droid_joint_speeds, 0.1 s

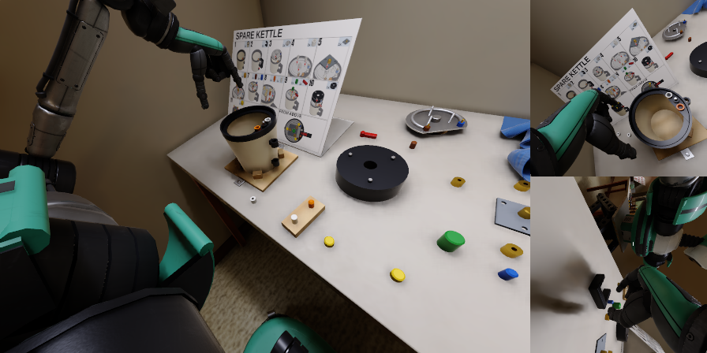R joints 67 69 -47 101 139 -96 -139, 436 -205 58, 16 70 -70, -93 34 13, 20, tips 15 23 124, 15 71 125, 6 44 75, -10 40 66, -21 39 60. L joints 132 105 -80 117 92 -87 12, 423 457 201, 0 1 -100, -100 1 0, 64, tips 15 7 124, 16 -101 125, 6 -43 74, -10 -40 66, -21 -39 60. Torso joints 124. Base. Head 44 34. Camera 190 62 355, 41 58 -71, 66 -72 -20

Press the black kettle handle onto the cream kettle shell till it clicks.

[0.00, 0.00, 0.00, 0.00, 0.00, 0.00, 0.00, 0.79, 0.000, 0.000, 0.000, 0.000, 0.000, 0.000, 0.000, 0.000, 0.000, 0.000, 0.000, 0.000, 0.000, 0.000, 0.000, 0.00, 0.00, 0.00, 0.00, 0.00, 0.00, 0.00, 0.34, 0.000, 0.000, 0.000, 0.000, 0.000, 0.000, 0.000, 0.000, 0.000, 0.000, 0.000, 0.000, 0.000, 0.000, 0.000, 0.000, 0.000, 0.000, 0.00, 0.00, 0.00]
